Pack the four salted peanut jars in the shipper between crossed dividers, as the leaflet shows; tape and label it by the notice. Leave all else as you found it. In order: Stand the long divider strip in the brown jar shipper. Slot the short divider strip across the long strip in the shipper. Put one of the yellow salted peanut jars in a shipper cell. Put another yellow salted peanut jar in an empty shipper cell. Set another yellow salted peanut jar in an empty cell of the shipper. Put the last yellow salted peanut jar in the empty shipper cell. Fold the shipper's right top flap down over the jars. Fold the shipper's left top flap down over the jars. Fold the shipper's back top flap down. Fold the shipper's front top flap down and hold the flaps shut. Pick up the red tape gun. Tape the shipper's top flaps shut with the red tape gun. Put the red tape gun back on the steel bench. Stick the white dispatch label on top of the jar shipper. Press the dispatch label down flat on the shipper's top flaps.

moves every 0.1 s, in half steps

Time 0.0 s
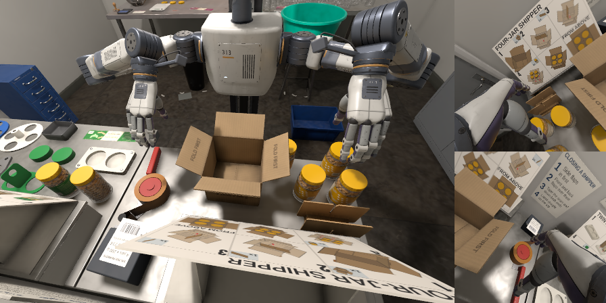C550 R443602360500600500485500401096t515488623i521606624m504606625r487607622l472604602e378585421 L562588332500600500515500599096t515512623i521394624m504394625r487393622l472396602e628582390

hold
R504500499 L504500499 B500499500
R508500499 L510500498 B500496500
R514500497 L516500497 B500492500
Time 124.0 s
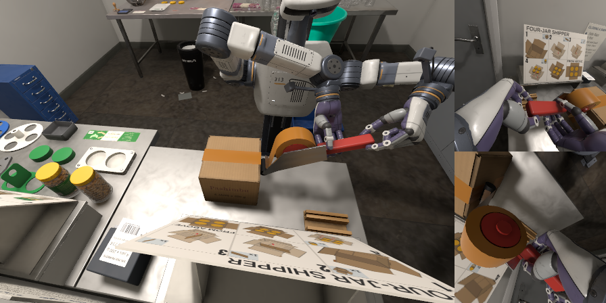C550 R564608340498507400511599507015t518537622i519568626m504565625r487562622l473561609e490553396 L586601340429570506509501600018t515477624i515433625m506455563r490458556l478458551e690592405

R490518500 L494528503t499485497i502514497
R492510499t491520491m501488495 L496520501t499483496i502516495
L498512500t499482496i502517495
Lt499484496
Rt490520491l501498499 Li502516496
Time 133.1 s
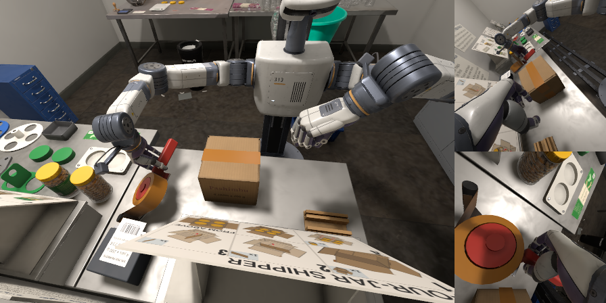C550 R437637349562579501428557539016t512531624i522562625m504563624r488562622l472561609e427596421 L546597336500600501599500489021t515478624i515428625m506457575r490460566l479461560e637577365

R484516523503474528500t499525490i500483493m500495498e497482517
R482518522501476528500t499521492i498487495m500497499r500498500l499500500e495488519
R481522520498480531500t499518494i498490497m500498500
R479524516496482533500t500516495i499491497m500499500
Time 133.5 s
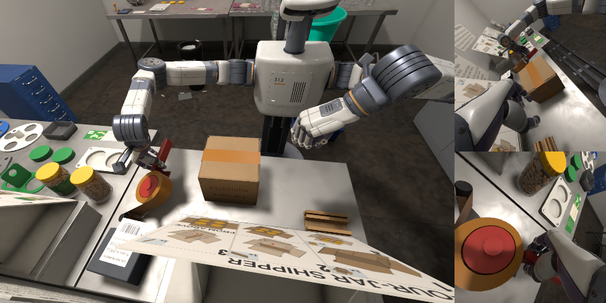C550 R433642353546588509413542528017t512530624i522562624m504563624r487562622l472561610e426594424 L546597336500600501599500489021t515478624i515428625m506457575r490460566l479461560e637577365

R476524515494484534500t501515495
R476526513494484532500t501514496i499493498m500499500
R476526513492484532500t502514496
R476526513492484534500t502516495l500499499
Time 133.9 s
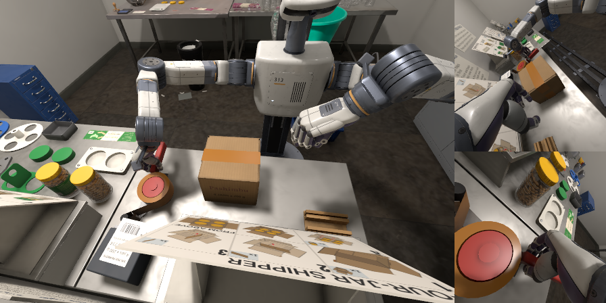C550 R426648356519598509403518513018t511529624i521561624m504563625r487562622l471561609e424596429 L546597336500600501599500489021t515478624i515428625m506457575r490460566l479461560e637577365

R476526515494484534500l501500500
R480524512495486529500t503516496
R484520511494488523500l500499500
R491512506497492515500t504516495r500496499
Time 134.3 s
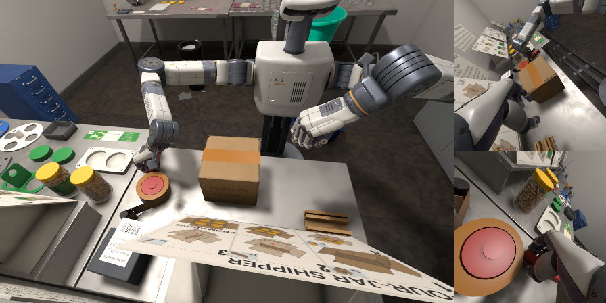C550 R422653358499600505400499503018t512530624i521562625m504563625r487563623l472562610e422598433 L546597336500600501599500489021t515478624i515428625m506457575r490460566l479461560e637577365

R494506503
R498502500500500502500i500492497
Rt505517495i499491497m500498499
Rt505519495i499490497m500497499r501496498
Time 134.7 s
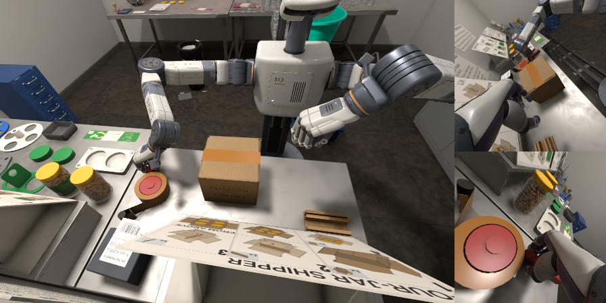C550 R421653358498600505400498502017t513530624i521562625m504563625r487563623l472562610e422599434 L546597337500600501599500489021t515478624i515428625m506457575r490460566l479461560e637577365

Rt505520494r501495498
Ri500489496
R498502500t503510497i500494498m500499499r500498499l500499500
Rt499500500i499500500m500500499r499500500l499500500
Rt500498500i499502500m500502500r500502500l500502500
R500502500t500496500i500504500m500505500r500504500l500503500
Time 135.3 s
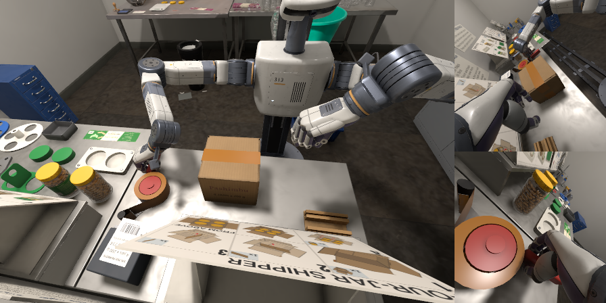C550 R421653358498600505400498502021t513528624i521564625m504565625r487564622l472564610e422599434 L546597336500600501599500489021t515478624i515428625m506457575r490460566l479461560e637577365

Rt501493500i500508500m500508501r501510500l500509500
Rt502493500l500509500
Rt502496500i500505500r500506499l501508499
Rr500501499
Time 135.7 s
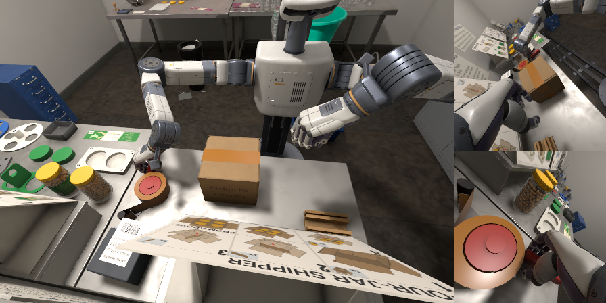C550 R421654358498600505400497503035t515521624i521572625m504572625r488573622l472574609e422599434 L546597337500600501599500489021t515478624i515428625m506457575r490460566l479461560e637577365

R500484500t501506500i500496500m500495500r500494500l500495500
R500456500t500505501i500490501r500490500l500495500
R500426498t500504500i500496500m500495499r500495500l500495500
R500404498t500504500i500495500m500495500r500496500l500495500e506466501
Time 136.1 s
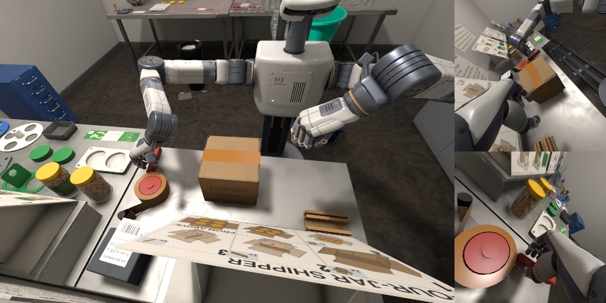C550 R421643358498600505400497503024t515526624i521565625m504566625r488565622l472568609e422597434 L546597337500600501599500489021t515478624i515428625m506457575r490460566l479461560e637577365

R501404494496508499500t500505500m500496500
R501426486491520494500r500498500
R502456477486530490500t500503499i500497499
R501476473484534489500t500501500i500499500
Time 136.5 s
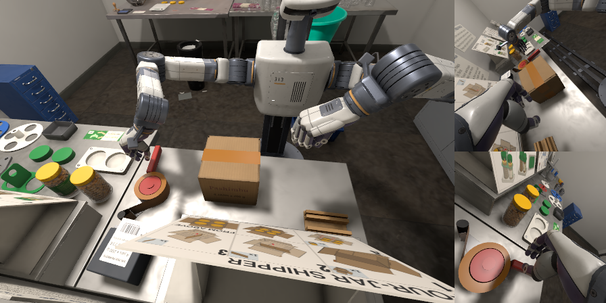C550 R422629354503600498402503517016t515531624i521561625m504563625r488563622l472565609e424591432 L546597336500600501599500489021t515478624i515428625m506457575r490460566l479461560e637577365

R502486475484534489500
R502488475484534489500i500501500e513482479
R501488473484536489500e515476481
R501488473484536489500e513482481
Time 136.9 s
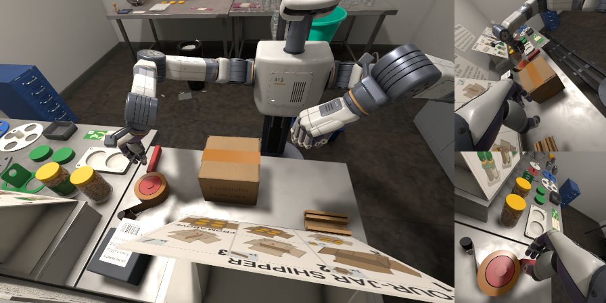C550 R422627349509598485410514540016t515531624i521562625m504563625r488563622l472565609e426588427 L546597337500600501599500489021t515478624i515428625m506457575r490460566l479461560e637577365

R504488475482534489500e509490482
R504488475482534489500
R504488475481534487500 L500500500
R504490475483534487500
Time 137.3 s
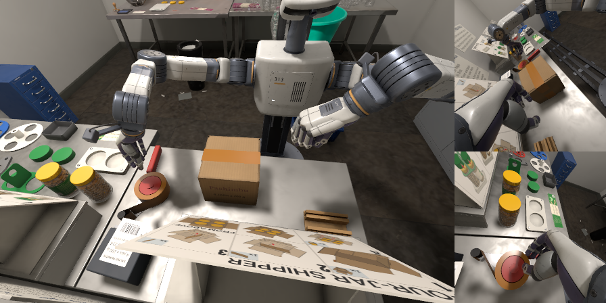C550 R423624343512595470424528558016t515531624i521562625m504563625r488563622l472565609e428586424 L546597337500600501599500489021t515478624i515428625m506457575r490460566l479461560e637577365

R504490475484534489500
R504488475484534489500
R504490475484534489500
R503492473484534489500
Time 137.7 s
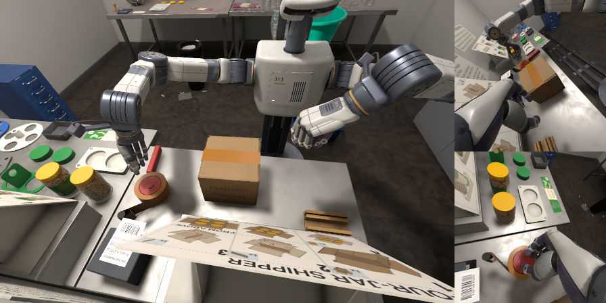C550 R424622337510590457442541571016t515531624i521562625m504563625r488563622l472565609e430586420 L546597337500600501599500489021t515478624i515428625m506457575r490460566l479461560e637577365

R505496471484534489500
R506502466482534489500
R506508464482534489500
R507514462482534489500
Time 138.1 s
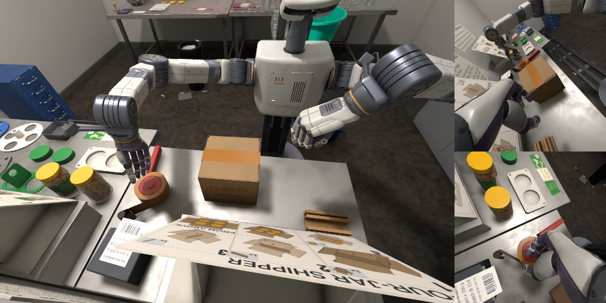C550 R425622330505583444465554576016t515531624i521562625m504563625r488563622l472565609e431587417 L546597336500600501599500489021t515478624i515428625m506457575r490460566l479461560e637577365

R507514460484536489500
R507516460483534487500
R507516460481534487500
R507516460482534489500
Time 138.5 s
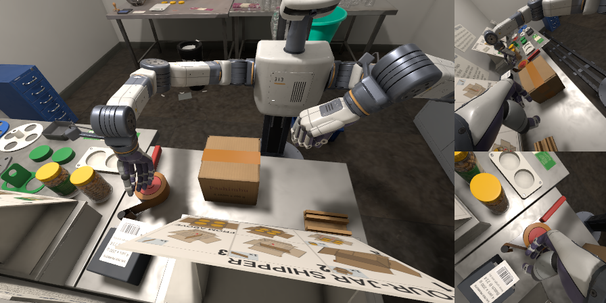C550 R426626321496575434489565575016t515531624i521562625m504563625r488563622l472565609e433589413 L546597336500600501599500489021t515478624i515428625m506457575r490460566l479461560e637577365

R507516460484534489500
R509514460484534489500
R508522464484530491500
R507534470486524492500
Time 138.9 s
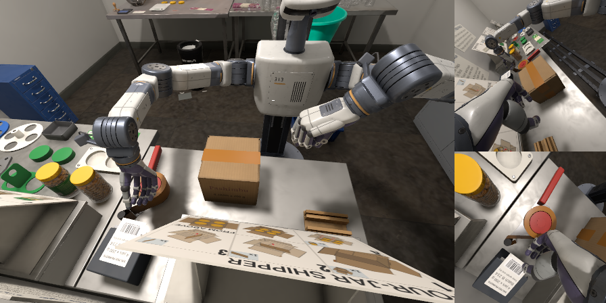C550 R427628314487569429508572569016t515531624i521562625m504563625r488563622l472565609e435591409 L546597336500600501599500489021t515478624i515428625m506457575r490460566l479461560e637577365

R503546481493516495500
R500552490
R499544496
R500524500
